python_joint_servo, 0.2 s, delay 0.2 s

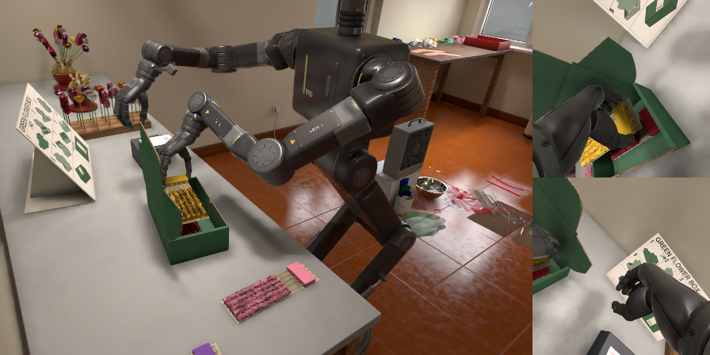R joints 54 62 -46 101 68 -66 11, 515 -324 981, 0 0 -100, 94 35 0, 21, tips 15 29 124, 21 65 125, 4 65 125, -13 66 121, -27 68 109. L joints 53 -15 -72 74 5 -105 62, 448 -130 876, 0 28 -96, -100 0 0, 65, tips 14 -9 125, 21 -90 126, 4 -90 125, -12 -88 121, -27 -87 110. Torso joints 324. Base. Camera 656 831 1439, -41 -77 -50, -90 44 6
right.servo_j([0.942, 1.084, -0.800, 1.764, 1.195, -1.160, 0.190])
right.gripper.move(0.021)
right.move_thumb(0.015, 0.029, 0.124)
right.move_index(0.021, 0.065, 0.125)
right.move_middle(0.004, 0.065, 0.125)
right.move_ring(-0.013, 0.066, 0.121)
right.move_little(-0.027, 0.068, 0.109)
left.servo_j([0.927, -0.258, -1.259, 1.296, 0.081, -1.827, 1.085])
left.gripper.move(0.065)
left.move_thumb(0.014, -0.009, 0.125)
left.move_index(0.021, -0.090, 0.126)
left.move_middle(0.004, -0.090, 0.125)
left.move_ring(-0.012, -0.088, 0.121)
left.move_little(-0.027, -0.087, 0.110)
torso.move(0.324)
base.move(0.000, 0.000, 0.000)

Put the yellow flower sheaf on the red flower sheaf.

right.servo_j([0.943, 1.085, -0.800, 1.765, 1.196, -1.160, 0.191])
right.gripper.move(0.022)
right.move_middle(0.004, 0.064, 0.124)
left.servo_j([0.938, -0.188, -1.446, 1.229, 0.213, -1.610, 1.291])
left.gripper.move(0.051)
left.move_thumb(0.015, -0.030, 0.123)
left.move_index(0.021, -0.080, 0.126)
left.move_middle(0.004, -0.082, 0.125)
left.move_ring(-0.012, -0.087, 0.121)
